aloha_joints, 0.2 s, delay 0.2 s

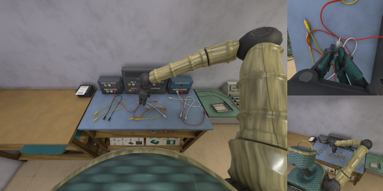R joints 114 26 55 117 -81 -54 9, 627 6 90, 3 11 -99, 95 -30 0, 11. Torso joints 583. Base. Head 0 46. Camera 131 -1 683, 70 0 -72, 0 -100 0
[1.988, 0.459, 0.956, 2.033, -1.406, -0.934, 0.153, 0.10, 0.583, 0.000, 0.000, 0.000, -0.003, 0.801]

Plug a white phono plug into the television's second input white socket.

[2.014, 0.333, 0.931, 1.931, -1.393, -0.920, 0.828, 0.00, 0.582, 0.000, 0.000, 0.000, -0.003, 0.801]
